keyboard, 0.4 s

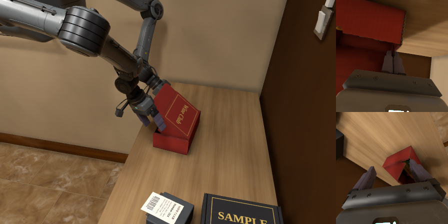R -27 640 836, 48 88 -2, -62 36 70, 94. L 72 694 1088, 77 59 -25, 30 1 95, 6. Base. Camera 797, 2 57 82, 100 -4 0

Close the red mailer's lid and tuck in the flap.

R> d26 r5 w28 k11 q21 j13 L> f1 w1 x6
